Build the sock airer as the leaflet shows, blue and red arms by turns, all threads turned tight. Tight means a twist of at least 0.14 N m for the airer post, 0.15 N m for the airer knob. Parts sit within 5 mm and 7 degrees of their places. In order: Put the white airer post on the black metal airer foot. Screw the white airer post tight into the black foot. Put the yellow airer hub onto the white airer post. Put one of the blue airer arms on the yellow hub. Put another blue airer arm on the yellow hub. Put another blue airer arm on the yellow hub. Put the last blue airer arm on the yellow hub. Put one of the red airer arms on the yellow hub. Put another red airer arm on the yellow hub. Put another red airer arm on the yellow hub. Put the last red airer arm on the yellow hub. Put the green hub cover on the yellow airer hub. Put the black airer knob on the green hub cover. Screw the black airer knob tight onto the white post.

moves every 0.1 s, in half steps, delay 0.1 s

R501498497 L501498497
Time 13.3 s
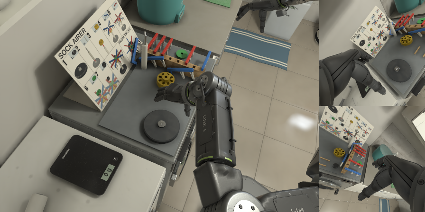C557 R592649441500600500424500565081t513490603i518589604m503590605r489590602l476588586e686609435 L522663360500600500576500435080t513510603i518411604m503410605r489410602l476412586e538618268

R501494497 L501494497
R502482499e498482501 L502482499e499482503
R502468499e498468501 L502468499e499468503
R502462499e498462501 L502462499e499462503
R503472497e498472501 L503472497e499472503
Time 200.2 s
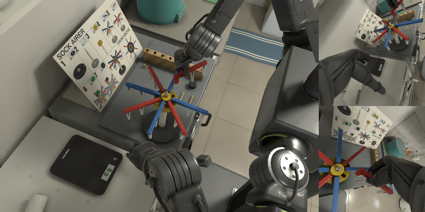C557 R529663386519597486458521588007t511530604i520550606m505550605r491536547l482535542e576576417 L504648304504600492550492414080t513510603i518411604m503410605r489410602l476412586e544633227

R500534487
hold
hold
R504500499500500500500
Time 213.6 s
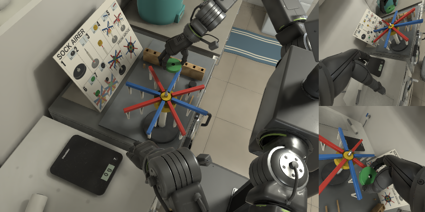C557 R521661395500600501403500475051t513508604i520572605m505572605r492535547l482535543e588607457 L504648304504600492550491414080t513510603i518411604m503410605r489410602l476412586e544633227

R475508392
R485528427
R494528464
R500518487
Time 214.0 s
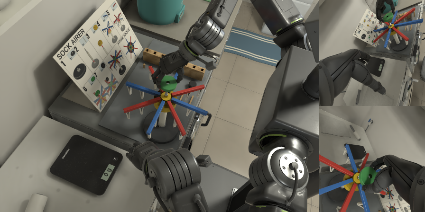C557 R516663377500600501403500475051t513508604i520572605m505572605r492535547l482535543e575605448 L503648304504600492550492414080t513510603i518411604m503410605r489410602l476412586e544633227

hold
hold
hold
hold
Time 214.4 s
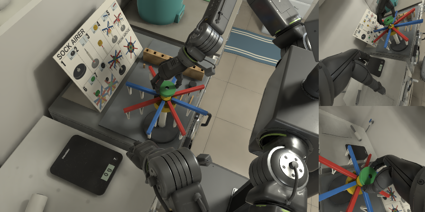C557 R516664376499600501403500475051t513508604i520572605m505572605r492535547l482535543e574605448 L504648304504600492550492414080t513510603i518411604m503410605r489410602l476412586e544633227

hold
hold
R504498505
hold
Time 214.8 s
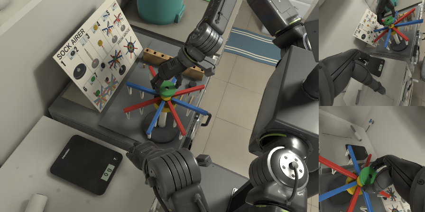C557 R516664376499600501403500475051t513508604i520572605m505572605r492535547l482535543e574605448 L504648304504600492550492414080t513510603i518411604m503410605r489410602l476412586e544633227

hold
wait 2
R504504501
R504508501499500498500
R504514501
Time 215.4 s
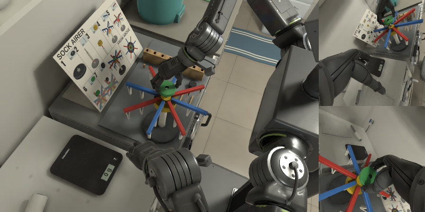C557 R516665376499600501403500475051t513508604i520572605m505572605r492535547l482535543e574606448 L504648304504600492550492414080t513510603i518411604m503410605r489410602l476412586e544633227

R504518501497500499500
R504522501
R504524501
R503526501
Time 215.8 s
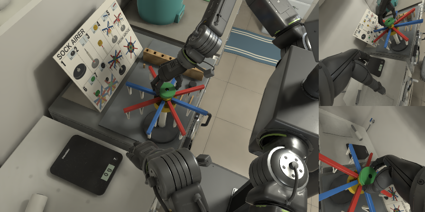C557 R517668376500600500403500475051t513508604i520572605m505572605r492535547l482535543e573608449 L504648304504600492550492414080t513510603i518411604m503410605r489410602l476412586e544633227

R503526501e493508498
R503522501e492508496
R503518501
R504512501
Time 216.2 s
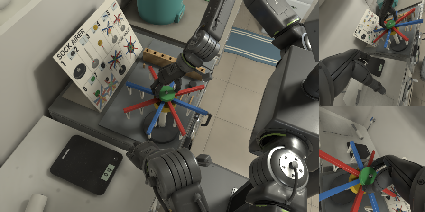C557 R517672376500600500403500475051t513508604i520572605m505572605r492535547l482535543e572609449 L504648304504600492550492414080t513510603i518411604m503410605r489410602l476412586e544633227

Rt502513499r500501500
hold
hold
hold
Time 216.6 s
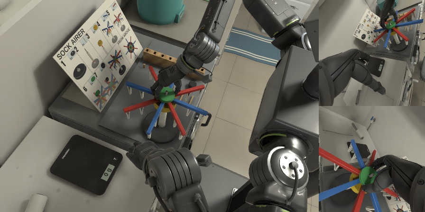C557 R517673376500600499403500475051t513508604i520572605m505572605r492536547l482535543e572610449 L504648304504600492550492414080t513510603i518411604m503410605r489410602l476412586e544633227

R503500501t501506500i499497500m500497500
Rt499500500i500499500m500499500
Rt500499500i500501500m500501500
Rt500499500i500502500m500502500
Rt500498500i500503500m500502500
Rt500497500i500503500m500503500
Rt500493500i500505500m500505500r500498502l500499502
Rr500497503
Ri500502500r500499505l500498505
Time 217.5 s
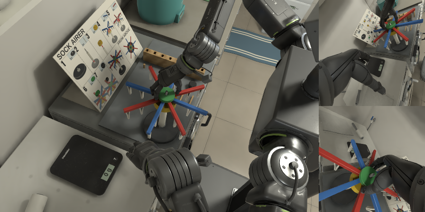C557 R517673377500600499403500475065t513501605i520579606m505578605r492534549l482534544e572610449 L504648304504600492550492414080t513510603i518411604m503410605r489410602l476412586e544633227

Rr500500503l500499503
R503490501r500499503l500500503
R503476501r500500502
R503472501r500500502
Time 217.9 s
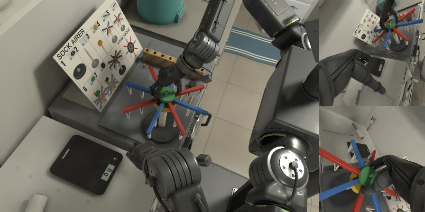C557 R517672377500600500403500475067t513499605i520579606m505579605r492533553l481534548e572609449 L504648304504600492550492414080t513510603i518411604m503410605r489410602l476412586e544633227

R504478501r500501502l501499502
hold
R503496501
hold
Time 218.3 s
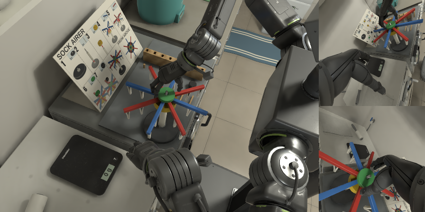C557 R517669376500600500403500475067t513499605i520579606m505579605r492534555l482533550e573608449 L504648304504600492550492414080t513510603i518411604m503410605r489410602l476412586e544633227

hold
R511474507500496500500t500505500i500496500m500495500
R525454517500490500500
R552456544500478500500t500505500i500496500m500495500
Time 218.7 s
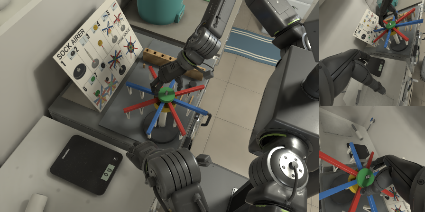C557 R518666377500600500404500473060t513503605i520576606m505575605r492534555l482533550e575607450 L503648304504600492550492414080t513510603i518411604m503410605r489410602l476412586e544633227

R580478571501466497500t499505500i500496500m500495500e608514568
R595510597501454497500t499505500i500496500e636544580
R599536609503444495500t500502500i500499500m500499500e648564578
R594556614503436495500t500506500i500497500m500497500r500500499l500500499e650582566
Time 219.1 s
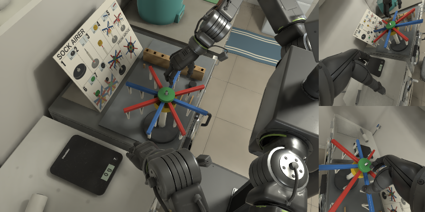C557 R530666391501600501412501452051t512508605i520572605m505571605r492534555l482533550e595612462 L504648304504600493550492414080t513510603i518411604m503410605r489410602l476412586e544633227

R588568614503430495500t500501500i500499500m500499500r499500500l500500499e640586547
R580576615503426497500t500505500i500497500m500497500
R573584615503426497500t500498500i500499500m500501500r500500501l500500501
R566596611503426497500t500498500m500501500
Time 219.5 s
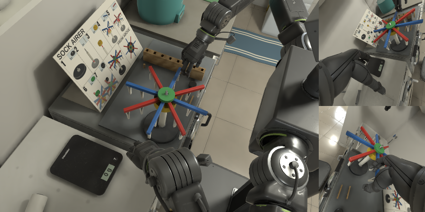C557 R543677410502600503438504422046t513511605i520570606m505569605r491534555l482533550e616625469 L504648304504600492550492414080t513510603i518411604m503410605r489410602l476412586e544633227

R559606603503428497500
R548622589503432497500
R539632575503438497500e490536501
R528640554504448499500e469530502
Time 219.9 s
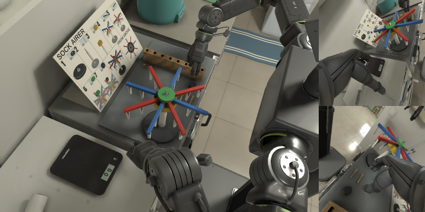C557 R551696426501600505472505404049t512509605i520570606m505570605r492534556l482533551e622634470 L504648304504600492550492414080t513510603i518411604m503410605r489410602l476412586e544633227

R518636536504458499500
R510618518504472501500
R504592507
R502556499
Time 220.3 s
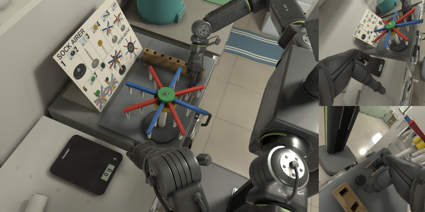C557 R552716431501600506491506401049t512509605i520570606m505570605r492534556l482533551e615639470 L504648304504600492550491414080t513510603i518411604m503410605r489410602l476412586e544633227

hold
hold
hold
R502500499
hold
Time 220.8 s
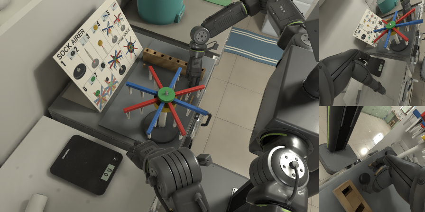C557 R552719430500600507491507401049t512509605i520570606m505570605r492534556l482533551e614640470 L504648304504600492550492414080t513510603i518411604m503410605r489410602l476412586e544633227

R502504499
R502512499
R500522500
R500530500
R499534498
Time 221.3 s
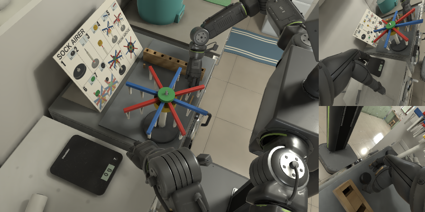C557 R552722430500600507491507401049t512509605i520570606m505570605r492534556l482533551e613641469 L504648304504600492550492414080t513510603i518411604m503410605r489410602l476412586e544633227

R502530499
R502522499
R502512499500500500500
hold
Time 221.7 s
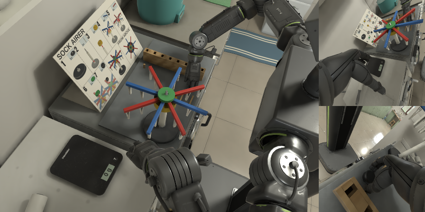C557 R552726430500600507491507401049t512509605i520570606m505570605r492534556l482533551e611643469 L504648304504600492550491414080t513510603i518411604m503410605r489410602l476412586e544633227

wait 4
R501500497
hold
hold
hold
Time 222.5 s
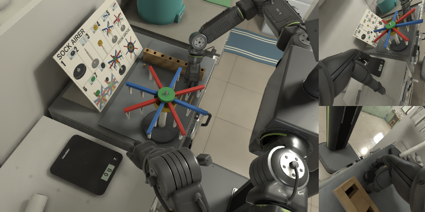C557 R552727430501600507491507401049t512509605i520570606m505570605r492534556l482533551e611643469 L504648304504600492550492414080t513510603i518411604m503410605r489410602l476412586e544633227

Rt500503500i500498500m500497500
R502498499t500505500i500495500m500495500
Ri500495500m500495500
Rt500504500i500495500m500495500
Rt500504500i500494500m500495500
